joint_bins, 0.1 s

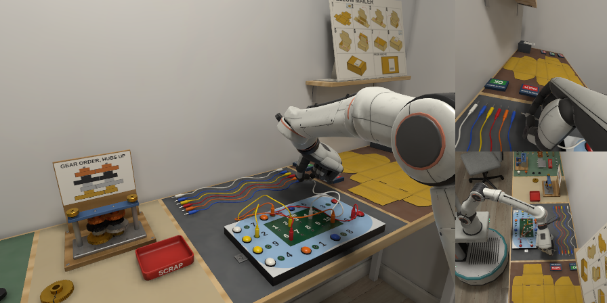R joints 17 24 82 -61 65 93, 714 -328 28, 39 -7 -92, -19 -98 0, 0, tips 25 53 154, 26 78 157, 9 63 91, -14 60 81, -31 59 74. Torso joints 296. Base. Camera 90 313 419, 84 -44 -31, -48 -88 -3

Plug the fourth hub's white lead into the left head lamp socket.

126 123 129 131 135 108 0 128 128 128 129 127 128 128 128 128 128 128 128 128 128 128 128 128 128 128
